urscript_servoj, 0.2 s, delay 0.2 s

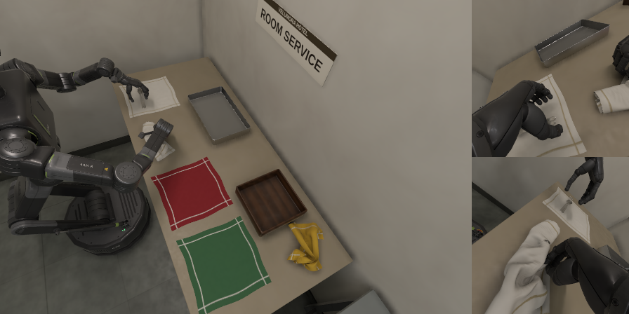R joints 66 27 -80 78 95 -56 -48, 481 -26 820, 0 0 -100, 1 100 0, 0, tips 15 47 121, 23 57 124, 4 56 124, -13 54 122, -28 56 110. L joints 19 42 -15 120 41 -81 37, 450 237 902, -1 -23 -97, -100 0 1, 60, tips 15 -10 124, 21 -84 125, 4 -85 125, -13 -85 122, -28 -87 109. Torso joints 307. Base. Camera 403 -901 1875, 31 47 -82, 89 -45 8
servoj([1.1539, 0.4641, -1.4045, 1.3674, 1.6581, -0.9741, -0.8429]) # right
rq_move(255) # right
set_thumb([0.015, 0.047, 0.121]) # right
set_index([0.023, 0.057, 0.124]) # right
set_middle([0.004, 0.056, 0.124]) # right
set_ring([-0.013, 0.054, 0.122]) # right
set_little([-0.028, 0.056, 0.110]) # right
servoj([0.3390, 0.7272, -0.2555, 2.1021, 0.7077, -1.4182, 0.6485]) # left
rq_move(97) # left
set_thumb([0.015, -0.010, 0.124]) # left
set_index([0.021, -0.084, 0.125]) # left
set_middle([0.004, -0.085, 0.125]) # left
set_ring([-0.013, -0.085, 0.122]) # left
set_little([-0.028, -0.087, 0.109]) # left
set_torso([0.307])
set_base([0.000, 0.000, 0.0000])

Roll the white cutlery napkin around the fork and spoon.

servoj([1.2165, 0.3911, -1.3582, 1.2194, 1.7122, -1.0616, -0.9094]) # right
set_thumb([0.019, 0.067, 0.110]) # right
set_index([0.020, 0.042, 0.118]) # right
set_middle([0.004, 0.050, 0.122]) # right
set_ring([-0.013, 0.053, 0.122]) # right
set_little([-0.027, 0.055, 0.110]) # right
rq_move(96) # left
set_index([0.021, -0.085, 0.125]) # left
set_base([0.000, 0.000, -0.0002])
